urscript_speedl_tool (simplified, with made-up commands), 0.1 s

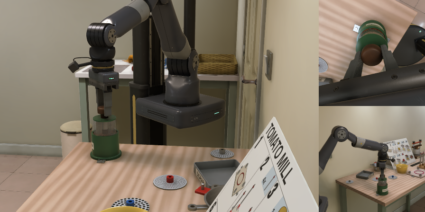R -167 333 1180, 0 100 -1, -54 1 84, 39. Camera 477, 0 26 97, 100 0 0

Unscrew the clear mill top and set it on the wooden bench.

speedl(in_tool([0.000, 0.000, 0.000, 0.00, 0.00, -0.33]), a=5)
rq_move(255)
